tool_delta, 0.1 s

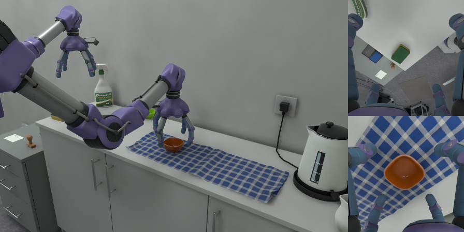R -3 533 1098, 0 100 0, 57 0 82, 145, tips 0 -83 179, 82 0 179, 0 82 180, -82 0 179. L -503 326 1450, 0 100 0, 82 0 -58, 195, tips 0 110 179, 110 0 179, 0 -110 179, -110 0 179. Camera 600, 0 37 93, 100 0 0

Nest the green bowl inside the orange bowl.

R529508477500500497550t500476500i528500499m500528500r472500499 L500500500
